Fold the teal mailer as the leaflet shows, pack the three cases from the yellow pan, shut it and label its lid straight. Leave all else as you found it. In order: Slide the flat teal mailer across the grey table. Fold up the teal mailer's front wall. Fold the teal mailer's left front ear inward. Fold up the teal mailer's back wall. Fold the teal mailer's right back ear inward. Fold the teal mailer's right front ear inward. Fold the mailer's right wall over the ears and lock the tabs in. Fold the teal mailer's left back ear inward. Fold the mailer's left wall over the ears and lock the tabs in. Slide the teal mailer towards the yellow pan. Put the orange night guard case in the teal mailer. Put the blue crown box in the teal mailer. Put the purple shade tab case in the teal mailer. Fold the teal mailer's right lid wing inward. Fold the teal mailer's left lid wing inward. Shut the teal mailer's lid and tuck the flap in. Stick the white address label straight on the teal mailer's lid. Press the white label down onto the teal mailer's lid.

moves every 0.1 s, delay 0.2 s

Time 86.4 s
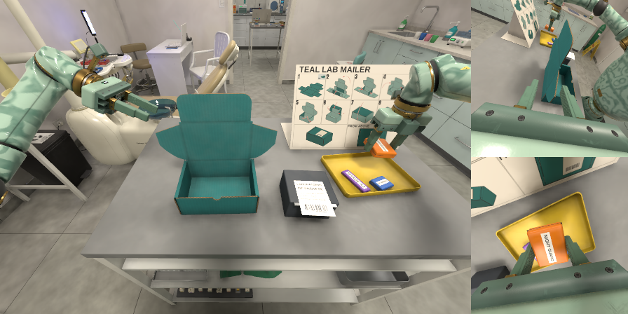C543 R603586356501600501598500480057e613525284 L445558354588546492498486401044e392556290 E500543

R432499478499533500500
R431500478499532500500e490494508
R432500477500532501500
R432499477500532501500
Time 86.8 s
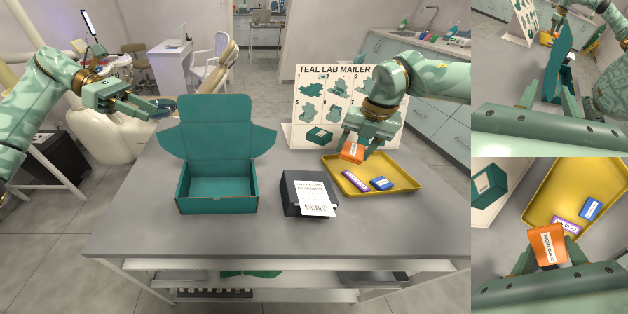C543 R574585346501600500577499436057e612522285 L445558354588546492498486401044e392556290 E500543

R432499478500533501500
R433500478499532501500
R432500478499531501500
R433500480500529500500
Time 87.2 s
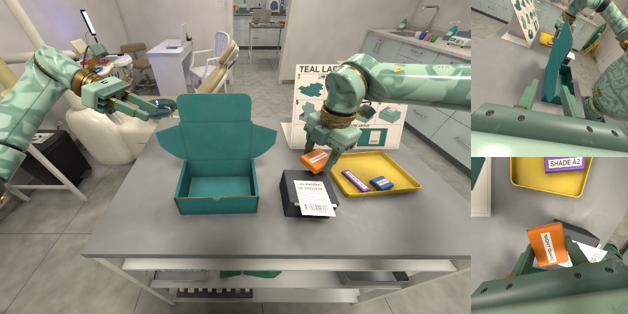C543 R546585337501600501539500408057e603521292 L445558354588546492498486401044e392556290 E500543

R435500484500523500500
R435500488500515501500
R436500493500508501500
R438500496500503501500
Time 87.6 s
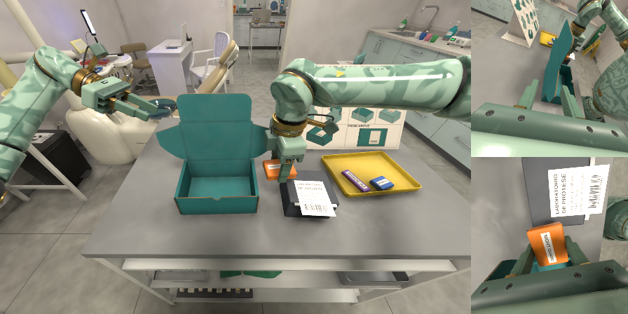C543 R518585330501600500506500400057e584522301 L445558354588546492498486401044e392556290 E500543

R439500498
R442501499
R452502501
R463504504
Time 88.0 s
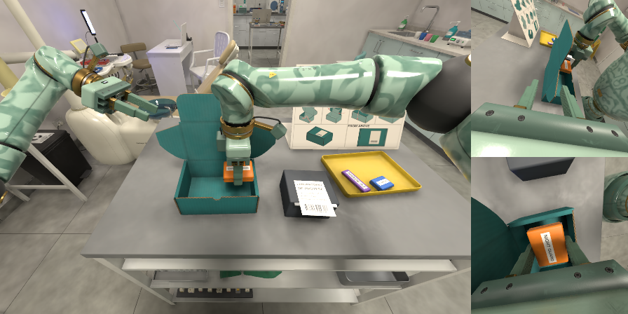C543 R492585328501600500503500400057e561524306 L445558354588546492498486401044e392556290 E500543

R476508505
R485515503
R493526501
R498535500
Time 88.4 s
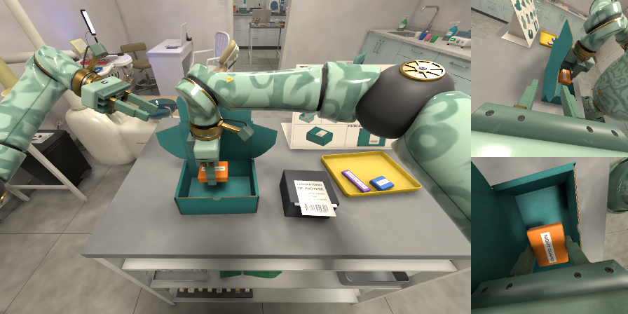C543 R481589330501600500503500400057e549527306 L445558354588546492498486401044e392556290 E500543

R500537499
R500532499
R500524499
R500516499500500500510
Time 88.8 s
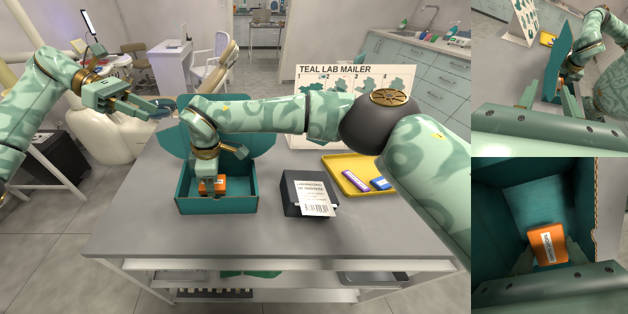C543 R480604330500600500503500400057e548536307 L445558354588546492498486401044e392556290 E500543

R501507500500500500509
hold
hold
hold
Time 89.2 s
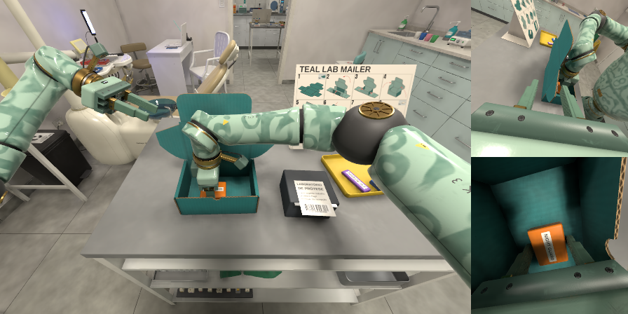C543 R480608330500600500503500400066e548539307 L445558354588546492498486401044e392556290 E500543

hold
R500497499
R500485499
R500470500
R500458500
R501455499
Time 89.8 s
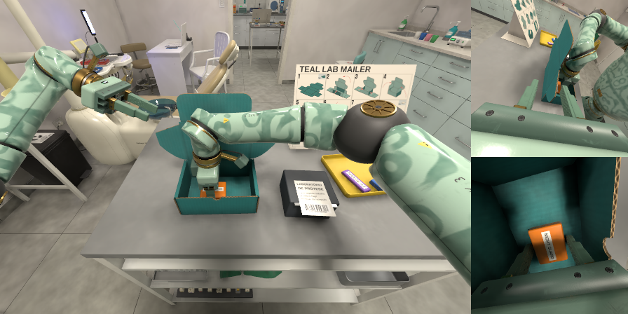C543 R480606330500600500503500400066e548537307 L445558354588546492498486401044e392556290 E500543

R506464498
R514476496
R531487495
R548493495
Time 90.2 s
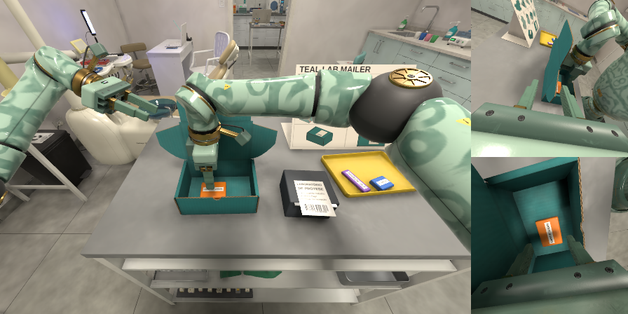C543 R482588330500600500504500400066e552526306 L445558354588546492498486401044e392556290 E500543

R563497497500501500500
R570499500500502500500
R573501502499507500500e562495483
R573502503499513499500e559497478
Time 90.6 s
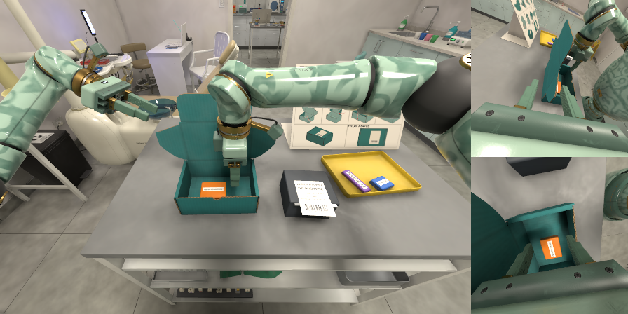C543 R504585329500600501503501400066e576523304 L445558354588546492498486401044e392556290 E500543

R573502504500520499500
R574503505500526499500
R575503506499529499500
R574503507499530499503
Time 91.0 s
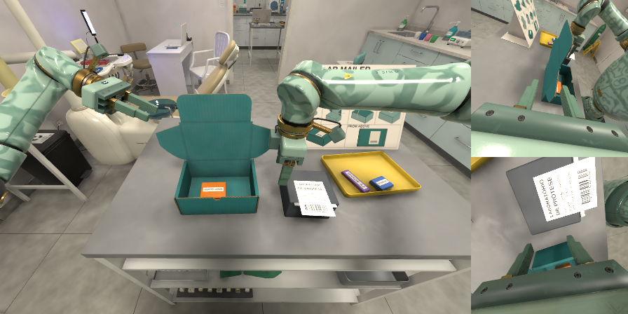C543 R535586331499600501480501402066e602524293 L445558354588546492498486401044e392556290 E500543

R574503507500530499500
R574503507500530499500
R573503507500530499500
R574503507500530499500
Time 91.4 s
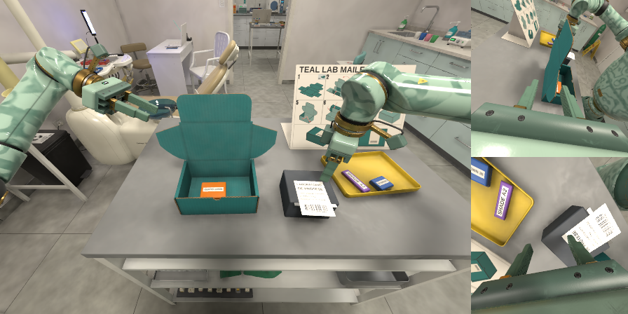C543 R567587335499600501440500420069e618528280 L445558354588546492498486401044e392556290 E500543

R569502507500527499500e515503479
R562502506499525499500
R547502504500519499500
R533502503500513499500
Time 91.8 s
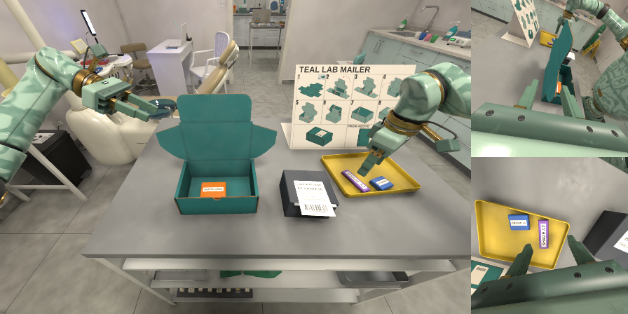C543 R596587338499600500413500451069e625530270 L445558354588546492498486401044e391556290 E500543

R517500501500507499500
hold
R501499500
hold
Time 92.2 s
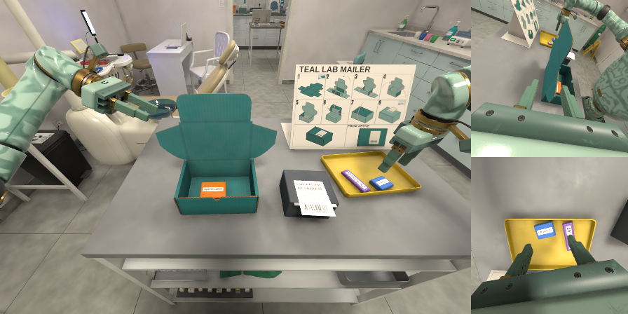C543 R608588339499600500406499466069e626530269 L445558354588546492498486401044e391556290 E500543

R501502500500500500503
R502514500500498500500
R504528501500497500500
R505535501
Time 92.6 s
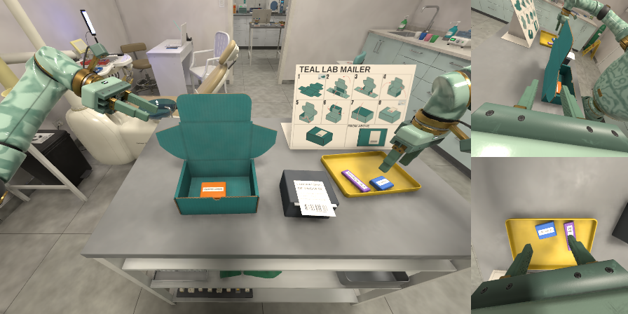C543 R609589340500600500406500466072e626531269 L445558354588546492498486401044e392556290 E500543

R504534500500499500500
R502529499
R500524499
R500513499
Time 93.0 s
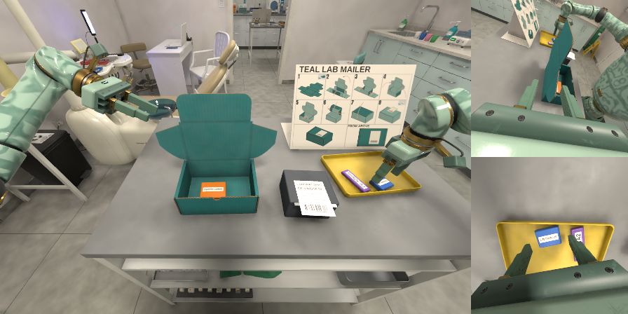C543 R610603340500600499407500463072e626537270 L445558354588546492498486401044e391556290 E500543

hold
R500500499
R500500499501500500495
hold
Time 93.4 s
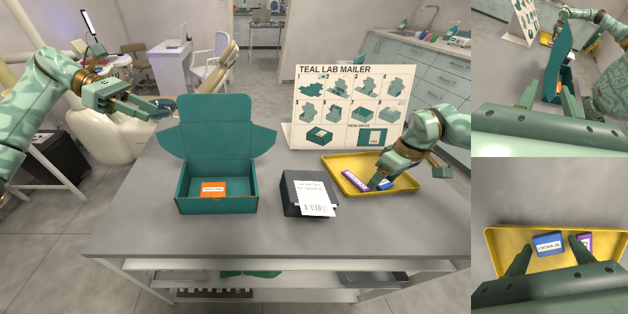C543 R610608340500600500407500463072e626538271 L445558354588546492498486401044e391556290 E500543

R500499500500500500495
hold
R500499500500500500495
R500499499
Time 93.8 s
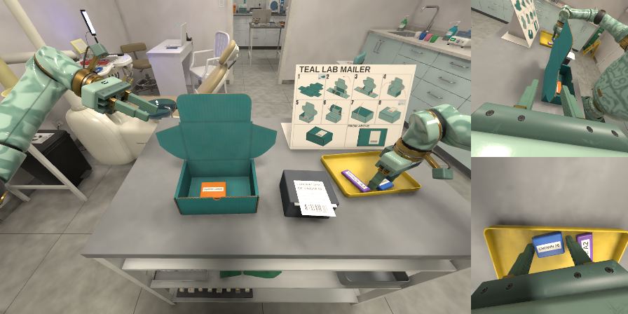C543 R610609340500600500407500463063e626538271 L445558354588546492498486401044e391556290 E500543

R500499499500500500495
hold
R500500500500500500495
hold
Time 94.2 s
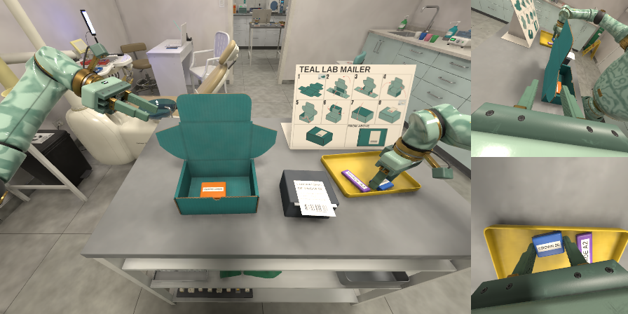C543 R610608340500600500407500463053e626538270 L445558354588546492498486401044e391556290 E500543

R500500499
hold
R500500499500500500495
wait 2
R499486500500499500500
R497470500500497500500
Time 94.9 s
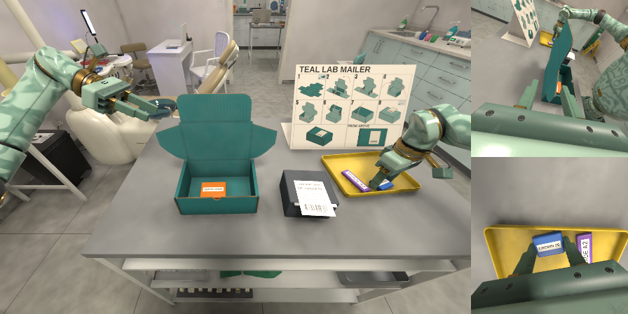C543 R610608340500600500407500463051e626538270 L445558354588546492498486401044e392556290 E500543

R484455499500490500500e499478498
R469450497500482500500
R453459495500477500500
R440474494499474500500
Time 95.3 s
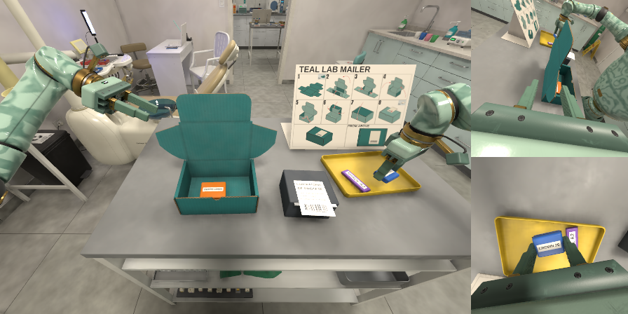C543 R604592340500600501413500450051e625531270 L445558354588546492498486401044e391556290 E500543

R434488493499473500500
R430496492500473501500
R429499491500474501500
R429500491500474501500
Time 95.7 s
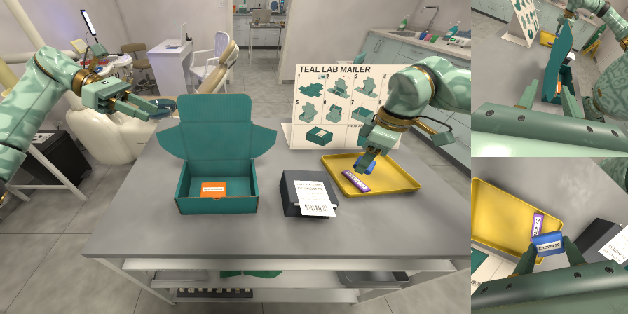C543 R576585336501600500439501421051e619526278 L445558354588546492498486401044e392556290 E500543

R429500491500474501500e467493531
R428500491500474501500e461493532
R429500492500474501500e457495531
R430500492500476501500e453496529
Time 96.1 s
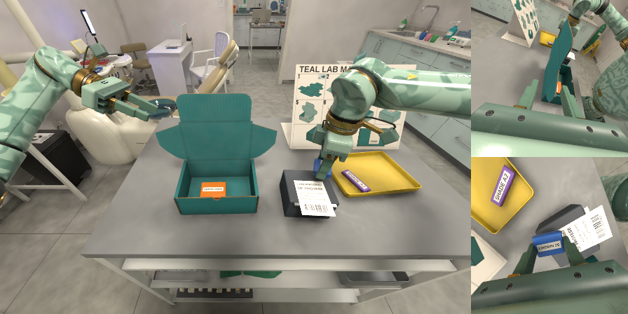C543 R546585332501600500473501404051e605523291 L445558354588546492498486401044e392556290 E500543

R432500493500481501500
R435500496500488501500
R441500498500494501500
R450501500
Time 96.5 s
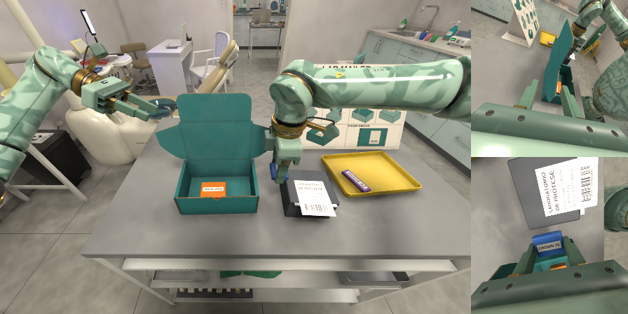C543 R517585329501600500501500400051e584522301 L445558354588546492498486401044e391556289 E500543

R461503503
R472507505
R485516504
R494525502
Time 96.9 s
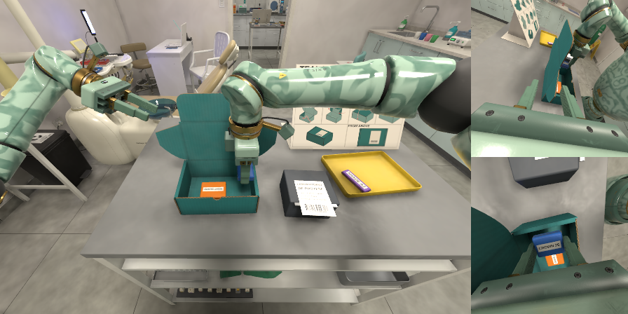C543 R500586330501600500503500400051e568524306 L445558354588546492498486401044e392556290 E500543

R499533500
R500537499
R500532499
R499523499
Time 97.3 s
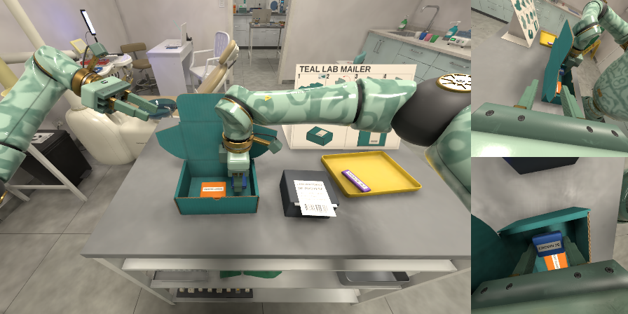C543 R498600331500600500503500400051e566532307 L445558354588546492498486401044e391556290 E500543

R496515499
R494509499500500500510
R496504500500500500509
hold
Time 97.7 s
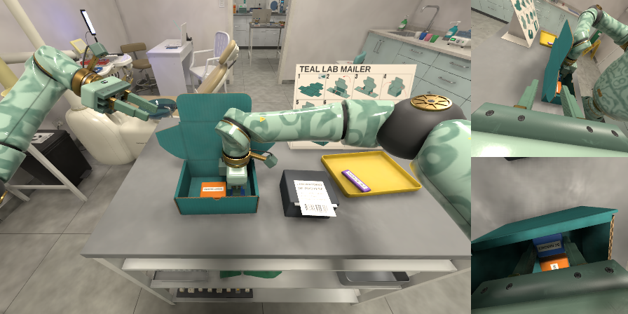C543 R497608331500600500503500400061e564537308 L445558354588546492498486401044e391556290 E500543

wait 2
R500499499
R500497499
R500485499
R500471500
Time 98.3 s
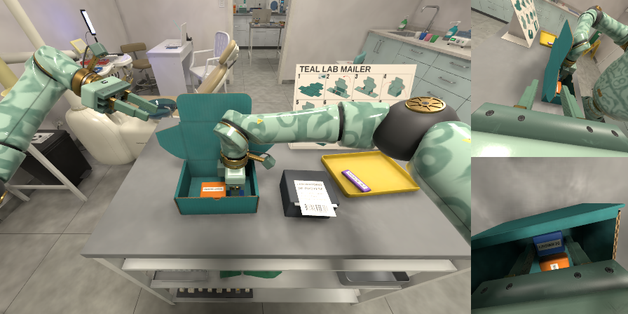C543 R497608331500600500503500400060e564537308 L445558354588546492498486401044e392556290 E500543

R500459500
R501455500
R505463498
R512474497
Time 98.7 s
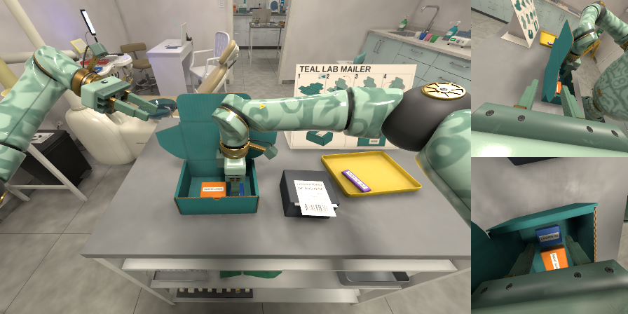C543 R497595331500600500503500400060e565528307 L445558354588546492498486401044e392556290 E500543

R527485495
R542493494500501500500
R557497497500505500500
R566499499500512500497
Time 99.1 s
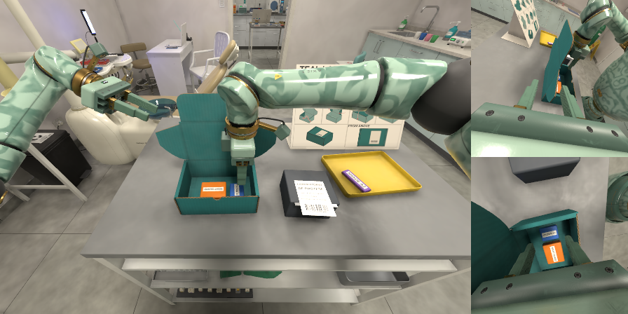C543 R505585329500600500503500400060e576523304 L445558354588546492498486401044e392556290 E500543

R570500500500520500500
R571500500499527499495
R572500501499530499500e549500467
R571501501499531499500
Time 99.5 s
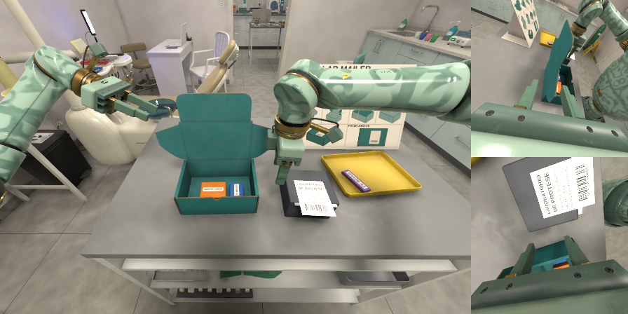C543 R533584329499600501481501402054e601524294 L445558354588546492498486401044e392556290 E500543

R572500501500532499500
R572500501500531499495
R571500501500530499500
R568501503499530499500
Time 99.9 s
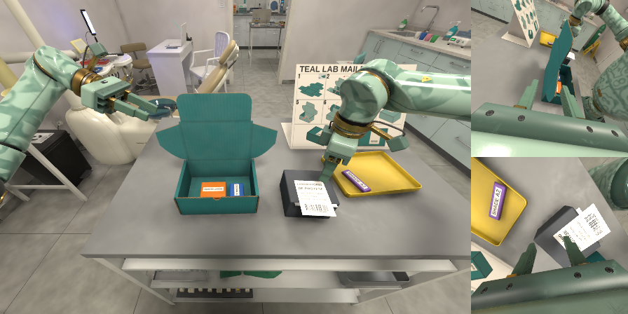C543 R564584330499600500439500421049e619526278 L445557354588546492498486401044e391556290 E500543

R552504512499528499500
R533506523500524499500
R515507526500518498500
R504506523500513498497
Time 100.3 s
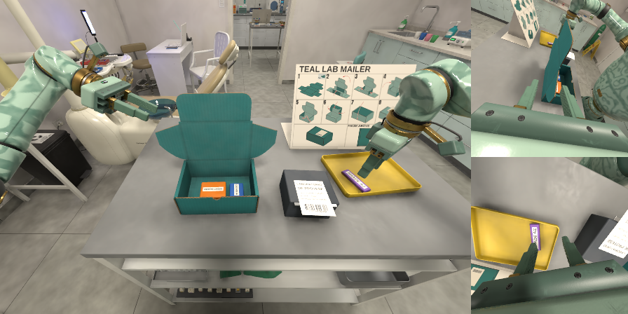C543 R588585335499600500412499452049e624529272 L445557354588546492498486401044e391556290 E500543

R500504513
R500501504501502500500
hold
hold
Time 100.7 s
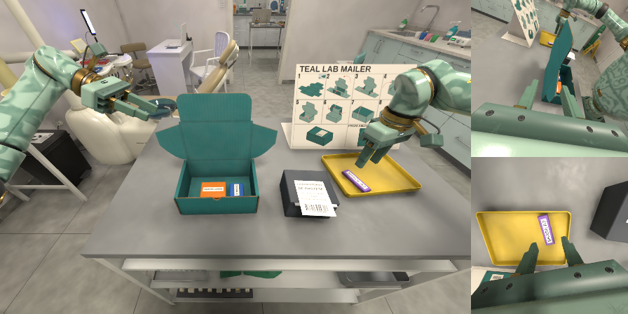C543 R591588342500600500406500467046e621530276 L445558354588546492498486401044e392556289 E500543

R500500500
hold
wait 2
R502514500500499500500 L507503490504498500497
R504529500500497500500e500509502 L515507482508497501495
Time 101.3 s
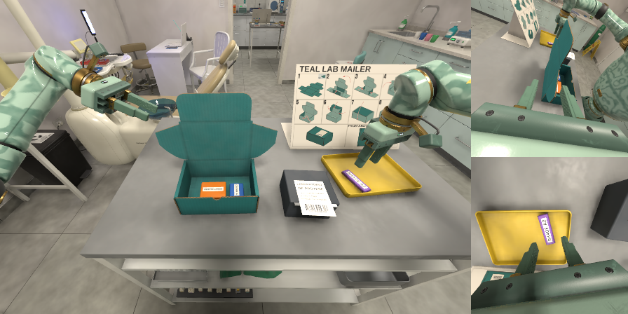C543 R591588342500600500406500467046e621530276 L445557354588546492498486401044e391556290 E500543

R504535499 L522510482508497501500
R502534499 L527512487506497500500
R501530500500499500500 L529515494
R500523500500499500495 L529515498500500500497
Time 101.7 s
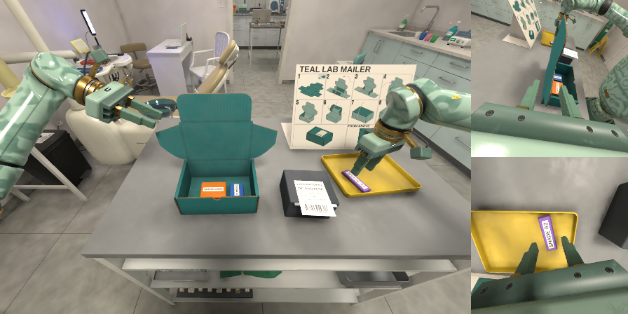C543 R592600343500600500407500464046e621535277 L452561348588547500502496400039e388567283 E500543

R500513499 L526514499
R500503499501500500495 L521511499500500500495
L513507499
R500499500500500500495 L506503499500500500495
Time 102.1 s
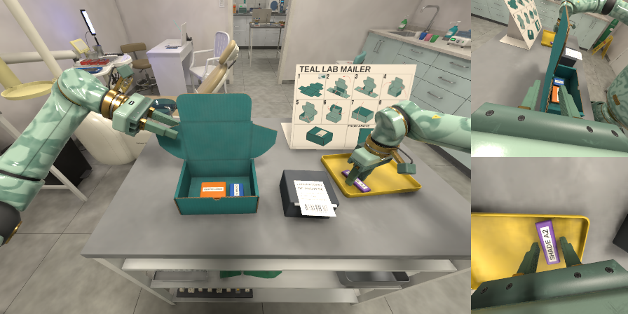C543 R592609343500600500407500464038e621538277 L464567347588547501503497400031e393571284 E500543

hold
R500500499500500500495 L500499500500500500495
hold
R500499499500500500495 L500499499500500500495
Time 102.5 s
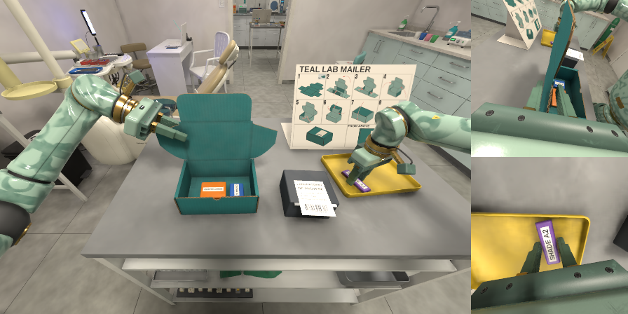C543 R592608343500600500407500464033e621538278 L467569347588547501503497400026e393572285 E500543

hold
R499499500500500500495 L500500499500500500495
hold
R500499500500500500504 L500499500500500500497
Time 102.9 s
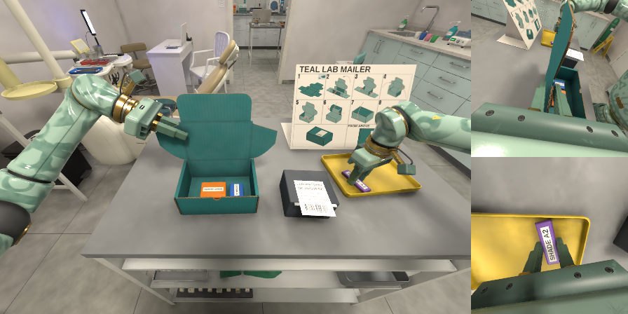C543 R592608343500600500407500464027e621538278 L467569347588547501503497400011e393572285 E500543

L500499500
L500500499501500500497
hold
hold
